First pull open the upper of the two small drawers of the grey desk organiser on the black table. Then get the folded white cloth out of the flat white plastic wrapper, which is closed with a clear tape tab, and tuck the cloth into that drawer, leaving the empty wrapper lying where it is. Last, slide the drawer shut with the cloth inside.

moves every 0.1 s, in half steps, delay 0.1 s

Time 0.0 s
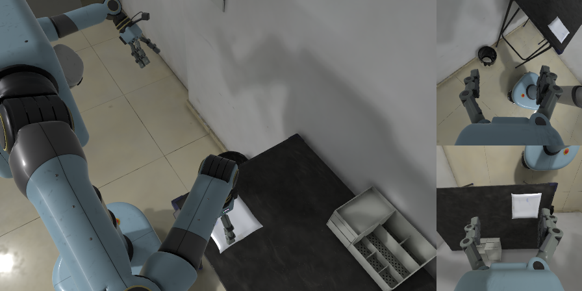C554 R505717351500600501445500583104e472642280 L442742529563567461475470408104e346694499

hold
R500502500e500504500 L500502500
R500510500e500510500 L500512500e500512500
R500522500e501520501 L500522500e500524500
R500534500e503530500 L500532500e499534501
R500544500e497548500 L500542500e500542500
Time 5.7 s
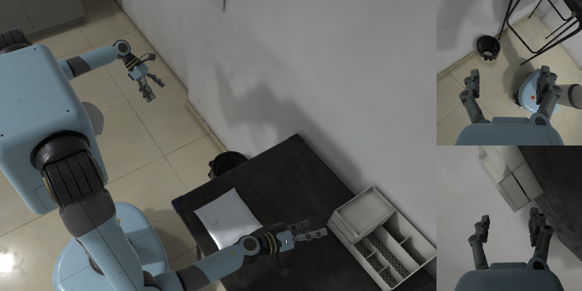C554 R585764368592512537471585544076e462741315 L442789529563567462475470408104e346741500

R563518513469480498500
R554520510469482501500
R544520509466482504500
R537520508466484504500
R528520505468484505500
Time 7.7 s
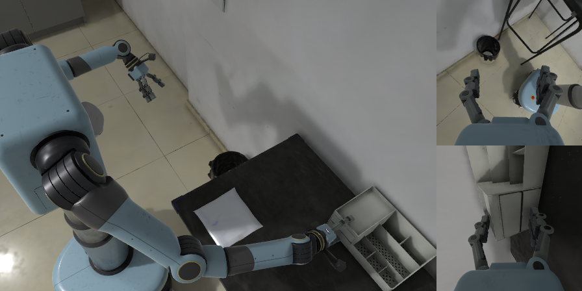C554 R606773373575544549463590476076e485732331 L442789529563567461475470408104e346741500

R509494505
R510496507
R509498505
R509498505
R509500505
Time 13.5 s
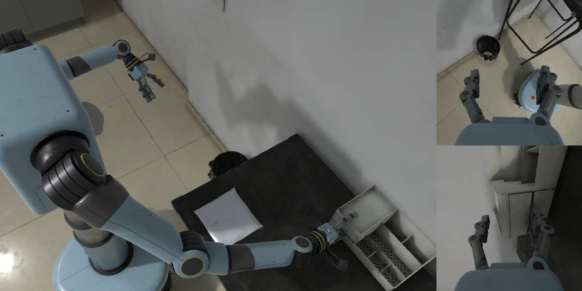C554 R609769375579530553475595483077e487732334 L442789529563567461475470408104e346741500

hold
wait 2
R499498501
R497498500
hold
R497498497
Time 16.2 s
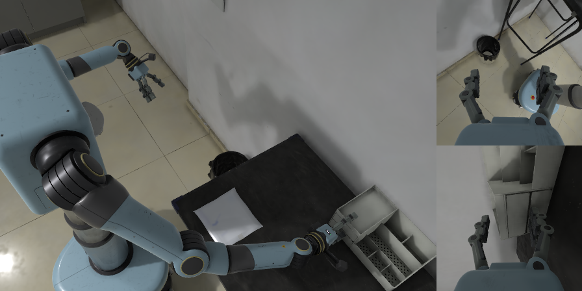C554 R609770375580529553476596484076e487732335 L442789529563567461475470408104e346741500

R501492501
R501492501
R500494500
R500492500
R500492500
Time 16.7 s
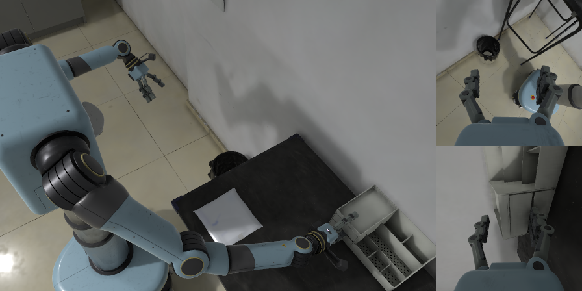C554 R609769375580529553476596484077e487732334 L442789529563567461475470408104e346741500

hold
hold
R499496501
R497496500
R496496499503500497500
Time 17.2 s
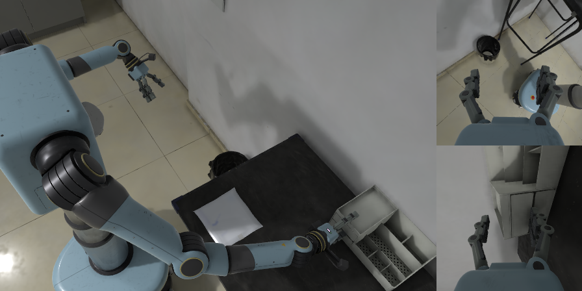C554 R609768375580529553476596484077e487732334 L442789529563567461475470408104e346741500

hold
R496498496500498497500
R496498496500498497500
R496498496503500497500
R496500499
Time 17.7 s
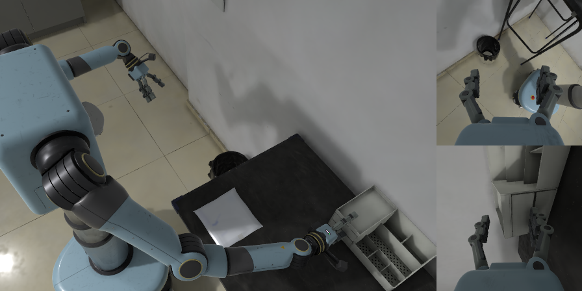C554 R608768374580526554478596485076e486732333 L442789529563567461475470408104e346741500

R496500499501500499500
R496498499500500497500
R497498497500500497500
R497500497501500499500
hold
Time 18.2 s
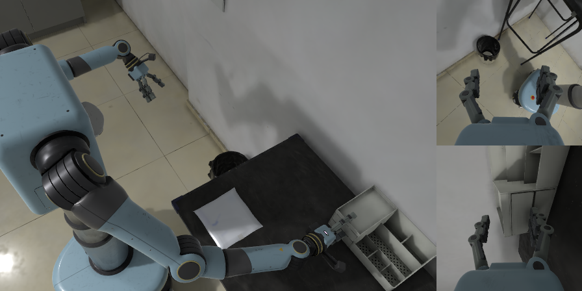C554 R607768374581525554480597486076e485733332 L442789529563567461475470408104e346741500

hold
hold
R501504501499500501500
R503510503496500504500
R503512503497500506500
R503512503497500506500
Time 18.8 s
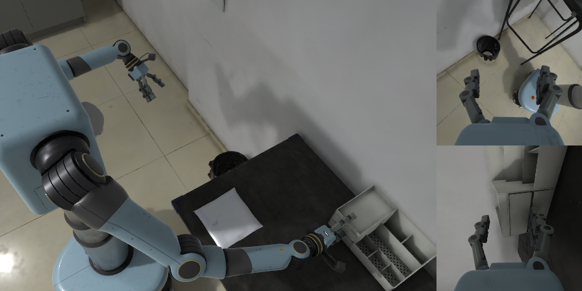C554 R608769374580526554478596485076e485733333 L442789529563567461475470408104e346741500

R506506503
R507500504
R504494504
R503492503
R501492501
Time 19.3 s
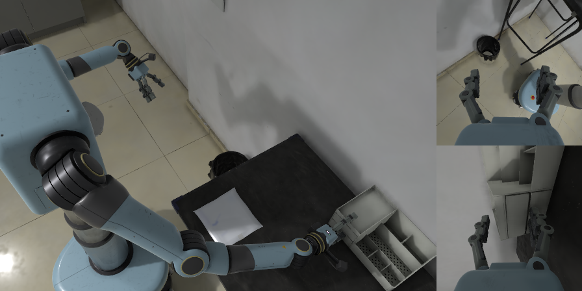C554 R609770375579529553476596484076e487732335 L442789529563567461475470408104e346741500

R500490500
R500490500
R500492500
hold
hold
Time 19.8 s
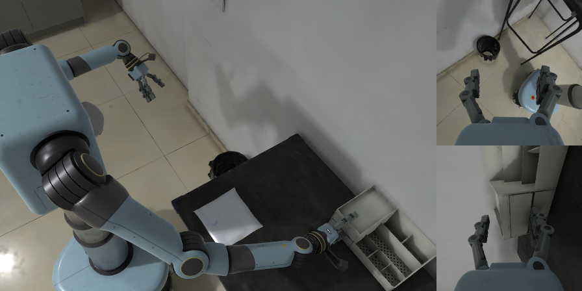C554 R609769375579529553476596484077e487732334 L442789529563567461475470408104e346741500

hold
R497498500503500494500
R496498499507500490500
R494498497510500487500
R494498497508500486500
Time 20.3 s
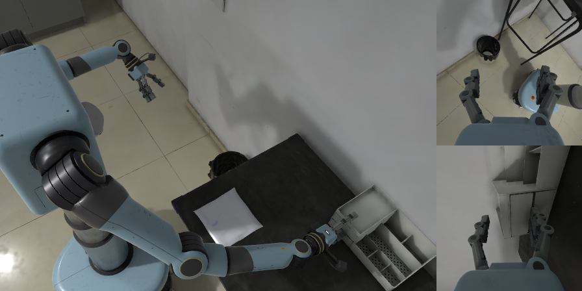C554 R609768374581524554480597487076e486732334 L442789529563567461475470408104e346741500

R493500499508500486500
R494500497508500488500
R496498499505500491500
R497498497
R497498497501500499500
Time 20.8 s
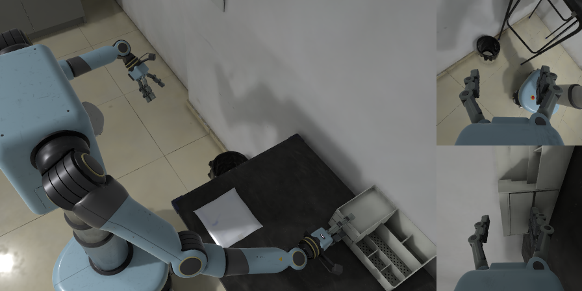C554 R607768374583512555491599493076e485733335 L442789529563567461475470408104e346741500

R497498497501500499500
R497498497
R496500499501500499500
R496500499
R496500499501500499500
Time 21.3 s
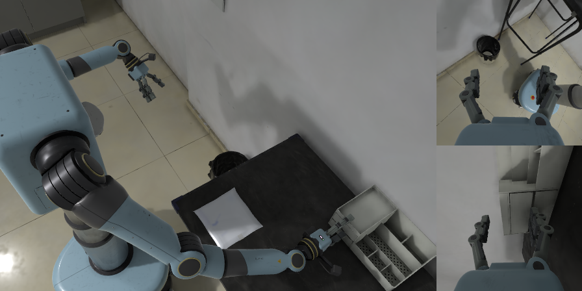C554 R607768373583510555492599494076e485734334 L442789529563567461475470408104e346741500

R497498497
R497498497501500499500
hold
hold
hold
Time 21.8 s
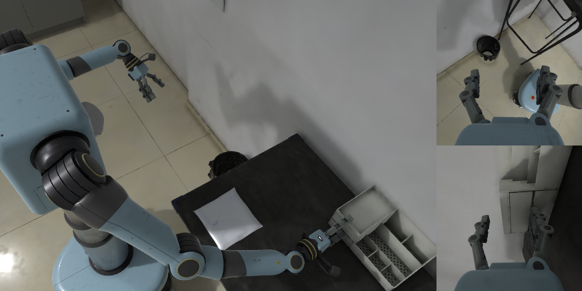C554 R606768373583509555493600495076e484734334 L442789529563567461475470408104e346741500

R503504503497500503500
R504506504496500507500
R506506506493500510500
R506506503493500510500
R507502501
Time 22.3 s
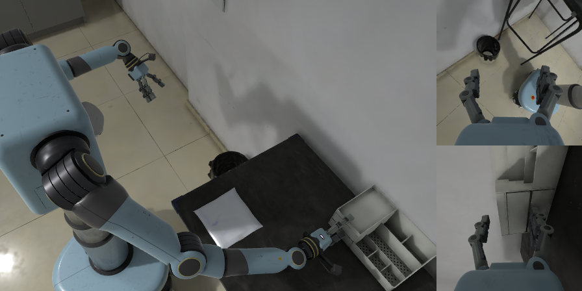C554 R607769374582515555487599491076e485734334 L442789529563567461475470408104e346741500

R506500503
R504498504
R504498504
hold
hold
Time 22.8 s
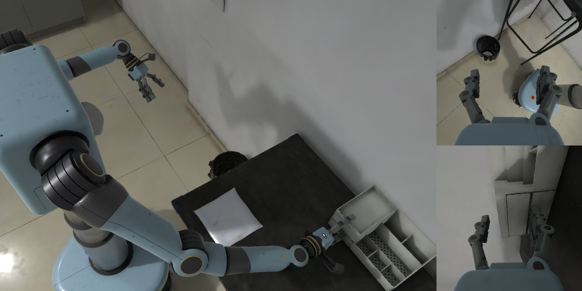C554 R608769374582518554485598490076e486732336 L442789529563567461475470408104e346741500

R503498503
hold
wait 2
R501496501
R501494501
hold
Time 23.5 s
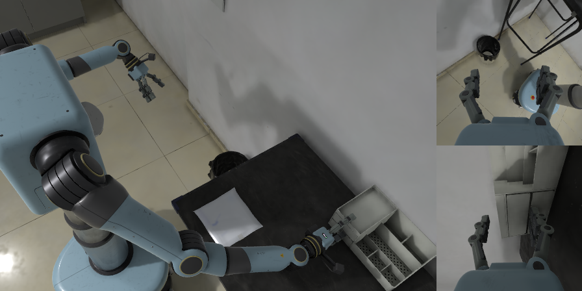C554 R608769374582518554485598490076e486732335 L442789529563567461475470408104e346741500

R501492501
hold
R502492504
R500496503
hold
hold
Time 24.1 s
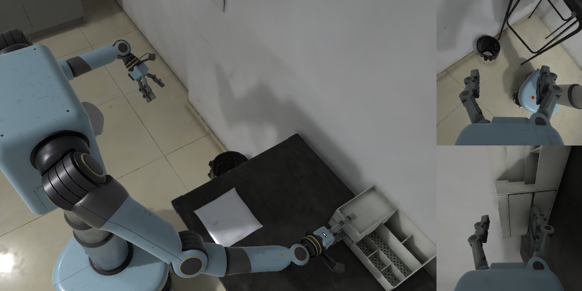C554 R608769374582518554485598490077e486733335 L442789529563567461475470408104e346741500

hold
R501494501
hold
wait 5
R499494501
hold
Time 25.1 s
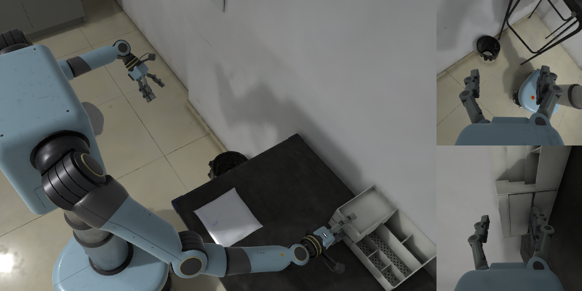C554 R608768374582518554485598490077e486733335 L442789529563567461475470408104e346741500

R499496501
hold
R497498500
hold
R497498497
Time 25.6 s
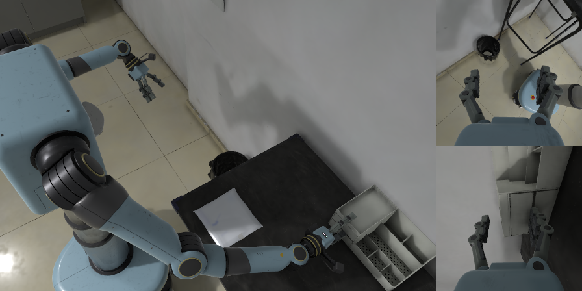C554 R608768374582517555486598490076e485733334 L442789529563567461475470408104e346741500

R497498497
R497498497
hold
R497500497
hold
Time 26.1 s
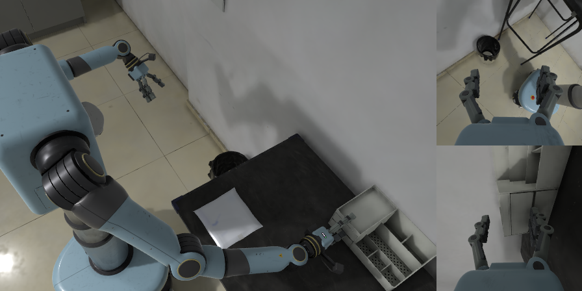C554 R607768374582517555486598490076e485733333 L442789529563567461475470408104e346741500

hold
hold
hold
R499504499497500503484
R499508499496500504500
R499510499496500507500
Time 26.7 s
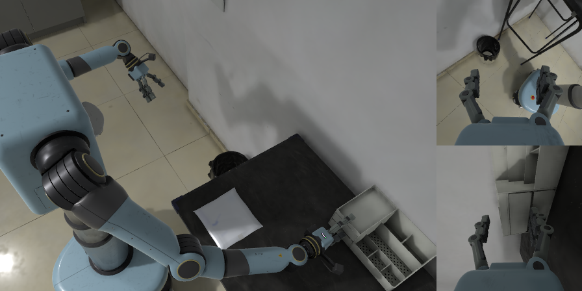C554 R607769373582519554484598489073e484733333 L442789529563567461475470408104e346741500

R499512499496500507500
R499512499496500507500
R499512499496500507500
R504504504496500504500
R509498508
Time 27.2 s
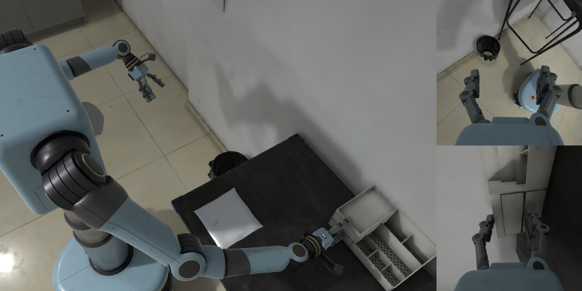C554 R607772373580526554478597485060e485733333 L442789529563567461475470408104e346741500

R507496507
R503498503
R500496500
R500494500
hold
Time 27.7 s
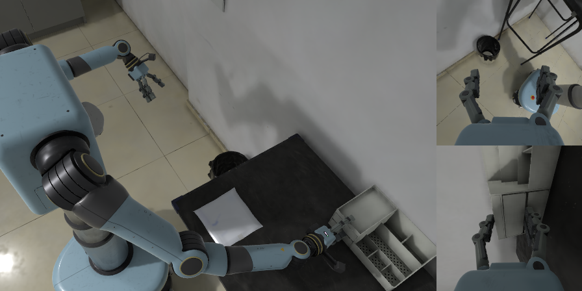C554 R608771374580527553478596485061e486732335 L442789529563567461475470408104e346741500

hold
hold
hold
hold
R500500500501500499493
hold
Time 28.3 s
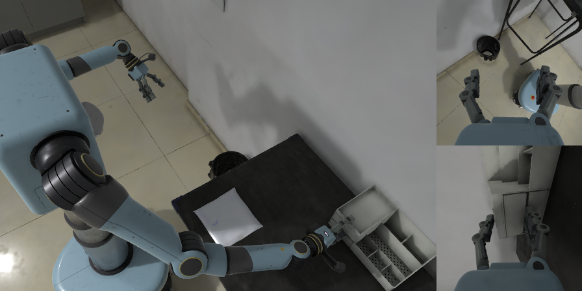C554 R608771374580527553478596485059e486732334 L442789529563567461475470408104e346741500

R500500500
hold
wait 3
R501496501500498500494
hold
hold
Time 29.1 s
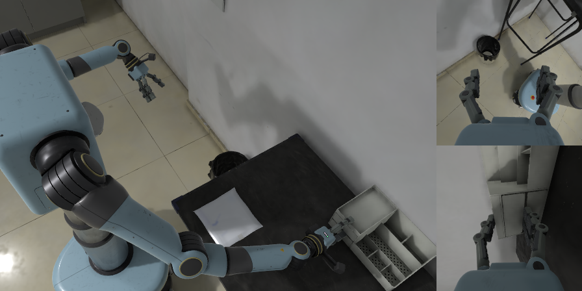C554 R608771374580528554477596485054e486732334 L442789529563567461475470408104e346741500

R501498501500500497500
hold
hold
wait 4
R501498501500500500500
R500498500499500501500
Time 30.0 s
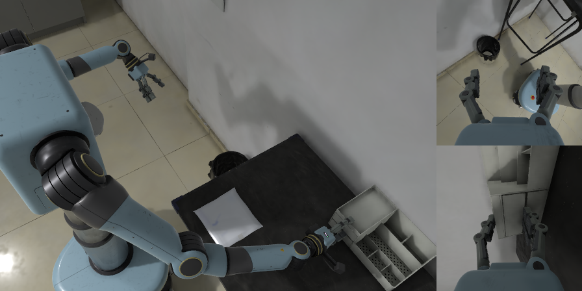C554 R608771374580527554477596485053e486732334 L442789529563567461475470408104e346741500

R500498500497500503500
R497498500497500503500
R497496500497500503500
R499496499497500503500
R497496497497500503500
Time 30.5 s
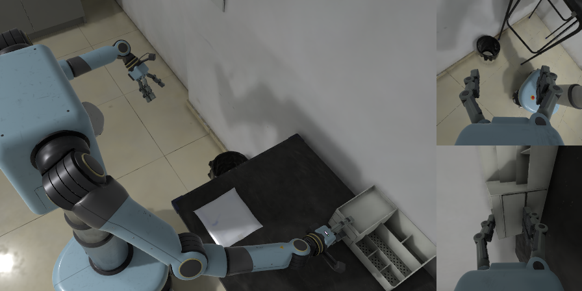C554 R608771374579531553474595483053e486732333 L442789529563567461475470408104e346741500

R497498497497500503500
hold
hold
hold
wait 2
R500498500499500501500
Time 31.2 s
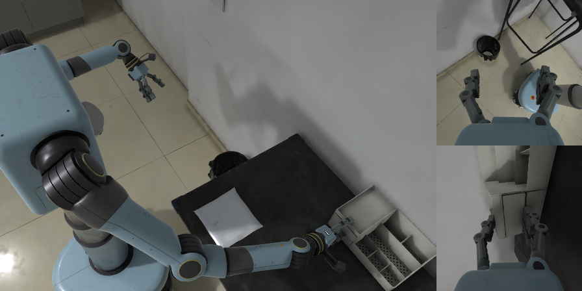C554 R607771373579533552472594481053e485732333 L442789529563567461475470408104e346741500

R500500500497500503500
R499500499497500503500
R499504499499500504500
hold
R499504499499500501500
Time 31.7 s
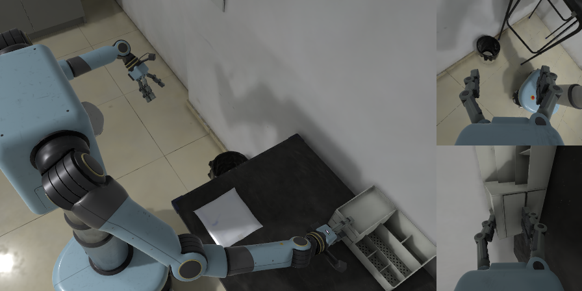C554 R607771373578536552470593480050e486732333 L442789529563567461475470408104e346741500

hold
hold
R500500500500500500500
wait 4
R497500500504500496512
R496502499507498490500
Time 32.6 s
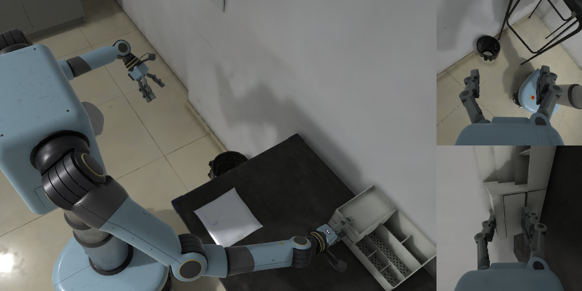C554 R607771373578536552470593480049e486732332 L442789529563567461475470408104e346741500

R496504499511498486500
R497504497511500483500
R500502500507502487500
R503498503
R506498506
